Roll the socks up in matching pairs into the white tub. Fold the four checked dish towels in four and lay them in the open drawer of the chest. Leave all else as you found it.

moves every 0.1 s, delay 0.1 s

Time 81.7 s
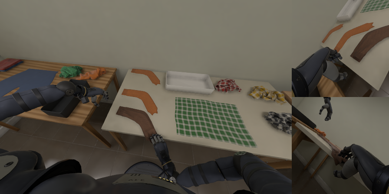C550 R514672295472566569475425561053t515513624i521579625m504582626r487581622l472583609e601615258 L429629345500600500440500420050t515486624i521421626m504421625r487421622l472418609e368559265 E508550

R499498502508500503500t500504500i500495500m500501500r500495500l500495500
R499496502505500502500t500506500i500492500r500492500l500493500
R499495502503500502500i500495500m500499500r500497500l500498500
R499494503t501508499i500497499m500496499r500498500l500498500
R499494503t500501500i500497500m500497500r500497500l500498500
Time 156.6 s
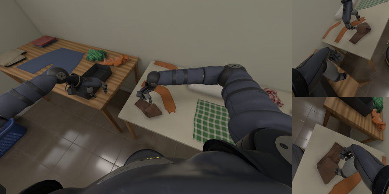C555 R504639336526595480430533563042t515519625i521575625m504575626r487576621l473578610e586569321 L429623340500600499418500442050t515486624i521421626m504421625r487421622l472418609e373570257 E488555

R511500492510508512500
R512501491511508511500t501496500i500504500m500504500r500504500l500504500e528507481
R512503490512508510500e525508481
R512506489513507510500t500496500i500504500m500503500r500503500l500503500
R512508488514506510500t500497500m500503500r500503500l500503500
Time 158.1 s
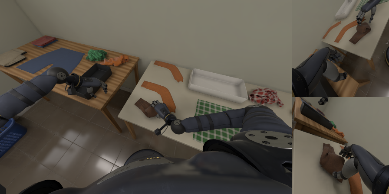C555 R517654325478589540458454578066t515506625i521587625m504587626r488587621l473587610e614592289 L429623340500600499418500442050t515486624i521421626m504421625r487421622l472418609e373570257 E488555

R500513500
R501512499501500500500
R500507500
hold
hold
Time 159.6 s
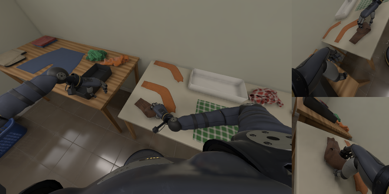C555 R517661325485595528456468584053t515514624i521583626m504582625r488583621l472584609e611593291 L429623340500600499418500442050t515486624i521421626m504421625r487421622l472418609e373570258 E488555

R500501501497500498500t500506500m500499500r500495500l500495500
R500501501t501514499i500493500m500497500
R499501501t502526495i500487498m500494498r500496500l500496500
R499500502501500501500t503535489i499480496m500489497r500496500l500497500
R499500502502500501500t502526491i499483496m500489498r500494500l500494500
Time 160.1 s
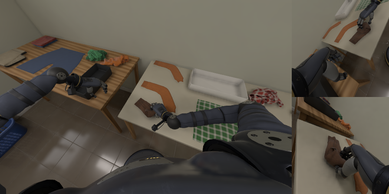C555 R517662326487596525455471585020t516538620i521570624m504574624r488576621l472578609e610593293 L429623340500600499418500442050t515486624i521421626m504421625r487421622l472418609e373570257 E488555

R499501502502500501500t501509498i500491499r500493500l500493500
R499501502502500501500t500497502i500495500m500496501r500493500l500493500
R499501501503500502500t499496503i500496500m500498501r500495500l500495500
R499501501504500502500t499493503i500498500m500499501r500498500l500498500
R499501502504500502500t499490503i500500501m500500501l500501500
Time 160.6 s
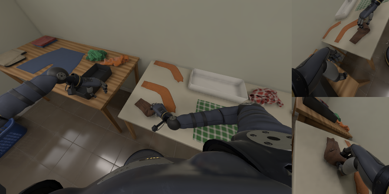C555 R516662327484594529456467583014t516539621i521567624m504569624r488568621l472570609e610594292 L429623340500600499418500442050t515486624i521421626m504421625r487421622l472418609e373570258 E488555

R499501502505500503500t499487503i500502501r500502500e499502499
R499501501506500503500t499492502i500500501m500499501r499500500l501500500
R499501502506500503500t499495501r500499500l500499500
R500501501506500503500t500501500i500497500m500497500r500497500l500497500
R500501501506500503500t501510498i500495499m500498499r500494500l500494500
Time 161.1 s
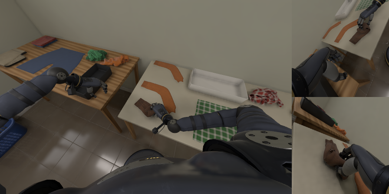C555 R515662328479589540458455579025t515527624i521567626m504567625r488567621l472569609e610596290 L429623340500600499418500442050t515486624i521421626m504421625r487421622l472418609e373570258 E488555

R499502501506500504500t502520494i500490497m500495498
R499502502506500504500t503530488i500485495m501492497r500496500l500496500
R500501501506500503500t504530486i499483494m501491497r500498500l500498500
R500501501506500503500t504527486i499482493m501491497r500498500l500498500
R500501501506500503500t504527486i499481493r500498500
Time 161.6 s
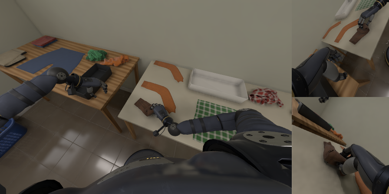C555 R515662329473583550461444573008t516541621i520563625m504564624r487562622l472563609e609599287 L429623340500600499418500442050t515486624i521421626m504421625r487421622l472418609e373570257 E488555

R500501500506500503500t504527486i500480493m500490497r500497500l500498500
R500501500507500503500t504528486l500498500
R500502500506500503500t504528485i499478492m500489496r500497500l500498500
R500502500506500503500r500497500l500498500
R500501500506500504500t503528484i497477491m500488495r500496499l500498500
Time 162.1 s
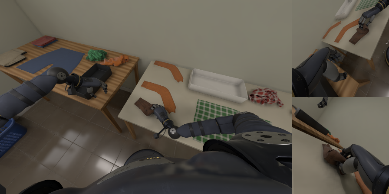C555 R515662330469574559465433566007t517542621i523564625m504563625r487560622l472560609e608602285 L429623340500600499418500442050t515486624i521421626m504421625r487421622l472418609e373570257 E488555

R500501500506500504500
R500501500506500503500
R500501500506500503500
Rt505529485
hold
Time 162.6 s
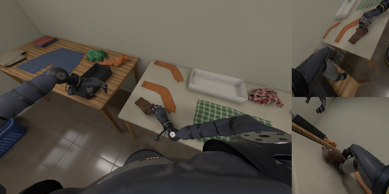C555 R515662330465567566469425559007t515542621i518564625m503563625r487559622l472559609e607604284 L429623340500600499418500442050t515486624i521421626m504421625r487421622l472418609e373570257 E488555

hold
Rt505529484i501475491m502488496l500499500
hold
Rm501487495r501497500
Rt505530483l500499500
Ri503475490
Rr500497499
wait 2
Ri501474490
hold
R500500500499500500500m501487495
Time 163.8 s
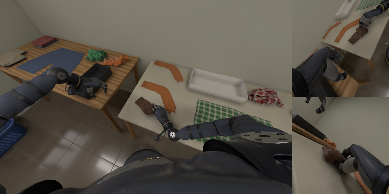C555 R515662330465567566469425559006t516542622i517564626m503562626r487557622l472557609e607604283 L429623340500600499418500442050t515486624i521421626m504421625r487421622l472418609e373570257 E488555

R500497500496500498500
R500494501494500496500l500499500
R499493501493500496500t505531483r500497499
R499493501493499496500
R499492501492499496500
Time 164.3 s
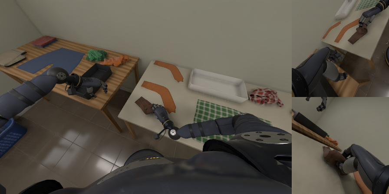C555 R514660330468574559465433565006t515541622i516564626m503561626r487557622l472557609e609601285 L429623340500600499418500442050t515486624i521421626m504421625r487421622l472418609e373570257 E488555

R499492501492499496500t505532482
R498492501492499496500e503489509
R498492501491500495500
R498492502490500495500
R498492502490499494500i504475490m501488495
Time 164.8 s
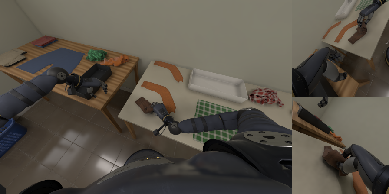C555 R514657330474584548459445573006t515541622i516563626m503561626r487556622l472556609e611596288 L429623340500600499418500442050t515486624i521421626m504421625r487421622l472418609e373570257 E488555

R498492502490498494500
R498492503489498494500i504475490
R497491504488497493500
R496491504488496492500r500498500l500499500
R495491505488496492500t504534481i504475490
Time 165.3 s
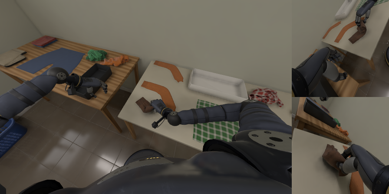C555 R513653331483594529451466580006t516540623i516563626m503560625r487556622l472556609e611590295 L429623340500600499418500442050t515486624i521421626m504421625r487421622l472418609e373570257 E488555

R494491506488497492500
R494492506487497491500e487481524
R494494507487496491500m501489495e485480525
R493495508487496491500
R493496507486496491500
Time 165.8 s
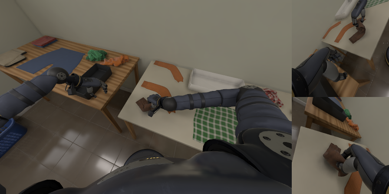C555 R511649333497600507442493581006t516540623i516562625m503559625r487555622l472555609e605581306 L429623340500600499418500442050t515486624i521421626m504421625r487421622l472418609e373570257 E488555

R493497507487495490500
R492499507488495490500
R491500508488495490500
R490501508488495490500
R490501508489495490500
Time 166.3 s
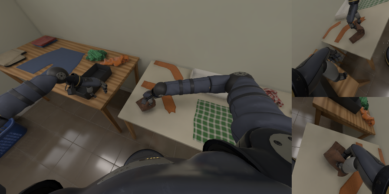C555 R507648337518597482436525573005t517540623i516562625m503558625r487554622l472555609e590573319 L429623340500600499419500442050t515486624i521421626m504421625r487421622l472418609e373570257 E488555

R490501508489495490500
R490501508490496490500
R490501507491496491500
R491501506491496491500
R492501506491496492500
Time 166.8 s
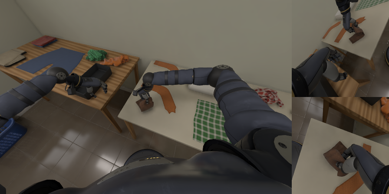C555 R503648340535588468437547561005t517540623i515561625m503558625r487554622l472555609e577571324 L429623340500600499419500442050t515486624i521421626m504421625r487421622l472418609e373570257 E488555

R493502506492496492500e471498506
R493504505494496492500
R493505505495496492500
R494506504494496492500
R494506504494496492500
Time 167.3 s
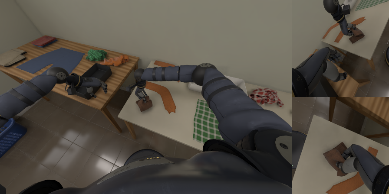C555 R499650343550576460441564549005t518540623i515561625m503558625r487554622l472555609e562572326 L429623340500600499418500442050t515486624i521421626m504421625r487421622l472418609e373570257 E488555

R494506504495497493500
R494506504496497494500
R495506503496497494500
R495506503495497494500
R496505502496497495500
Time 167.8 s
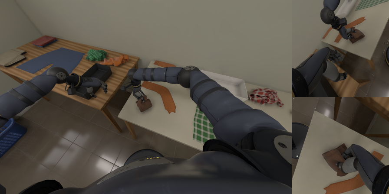C555 R496653345563564456448577537005t518540623i515561625m503558625r487554622l472555609e544575325 L429623340500600499418500442050t515486624i521421626m504421625r487421622l472418609e373570257 E488555

R498503501t502534481
hold
hold
hold
Rr501499500
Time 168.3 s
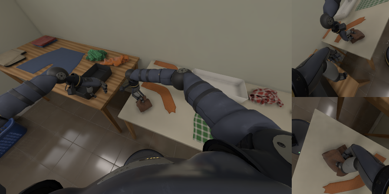C555 R495654345566561456450579534005t518540623i515561625m503558625r487554622l472555609e541576324 L429623340500600499418500442050t515486624i521421626m504421625r487421622l472418609e373570257 E488555

hold
hold
R500499500i504476491
R500498500t501527487i504479493m501493497r500502500l500502500
R499498500t498508496i504489496m501500499r499506500l500506500
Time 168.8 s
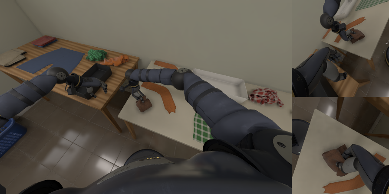C555 R495654345566561456450579534005t518540623i515561625m503558625r488553622l472555609e541576324 L429623340500600499418500442050t515486624i521421626m504421625r487421622l472418609e373570257 E488555

R499498501t497494500i504497499m501503500r500508500l500507500
R499498501t496487501i503506500m500510501r500512500l500509500
R499498501t496487501i503508500m500510501l500508500
R499498500t497489501i503508500l501507500
Rt499496500i502503500m500502500
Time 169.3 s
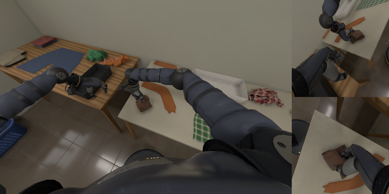C555 R495653346566561456450579534026t515526624i521567625m504568625r488566622l472567609e541576324 L429623340500600499418500442050t515486624i521421626m504421625r487421622l472418609e373570257 E488555

Rt500501500i500499500m500499500
Rl500501500
hold
Rt500501500
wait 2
R498499502
R495497504501500501500
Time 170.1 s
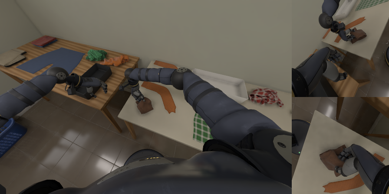C555 R495652346566561456450579534027t515526625i521567625m504568625r488567622l473570609e540575324 L429623340500600499418500442050t515486624i521421626m504421625r487421622l472418609e373570257 E488555

R492495505501500503500
R491494505502500503500
R492493505502500503500
R494491504503500504500
R497490503505501507500
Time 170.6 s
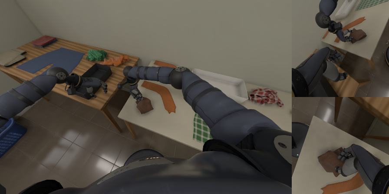C555 R490650349563565457446576536027t515526625i521567625m504568625r488567622l473570609e540573324 L429623340500600499418500442050t515486624i521421626m504421625r487421622l472418609e374570257 E488555

R499488501507502509500
R501486500507503510500e532488506
R501485500507503510500e529488505
R500486500506503509500
R500487500505502508500
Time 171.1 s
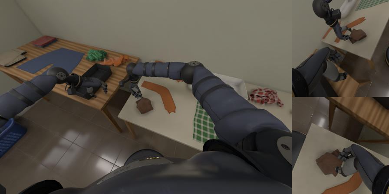C555 R489644349551578464437562546027t515526625i521567625m504568625r488567622l473570609e552569327 L429623340500600499418500442050t515486624i521421626m504421625r487421622l472418609e373570257 E488555

R501489500505502507500
R501490500504502506500
R501494499
hold
R500500500500500500500
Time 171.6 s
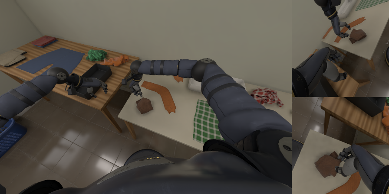C555 R489639349540586469432551553027t515526625i521567625m504568625r488567622l473570609e561567328 L429623340500600499418500442050t515486624i521421626m504421625r487421622l472418609e373570257 E488555

hold
Ri500501500
Rt500493501i500510500m500504500r500501500
Rt499473501i500527499m500521500r499512500l499505500
Rt499454493i500545491m500540495r499532498l497521498
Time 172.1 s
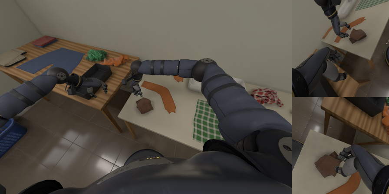C555 R489639349540586469432551553034t515522625i521573625m504570626r488568622l473570609e561567328 L429623340500600499418500442050t515486624i521421626m504421625r487421622l472418609e373570257 E488555

Rt500452486i500549484m500552486r500550490l495538490
Rt499463482m500538486r501546486l495543480
Rt498480487i500519489l499533478
Rt501492493m500510493l502517485
Rt502497496i500503497r500507494l502508491
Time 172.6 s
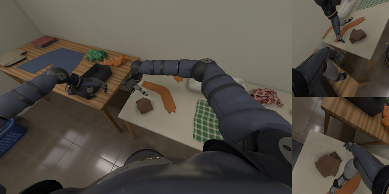C555 R489639349540586469432551553096t513466609i521628609m504625612r488625609l468620589e561567328 L429623340500600499418500442050t515486624i521421626m504421625r487421622l472418609e373570257 E488555

Rt502499498i500500499r500505496l501503497
R503500497503501503500m500501500
R506500495505502506500r500500501l501500501
R508501493506503508500t500503503i500499501m500499501r500499501
R508501492507503508500t500502502i500498502m500498502r500498502l501499502
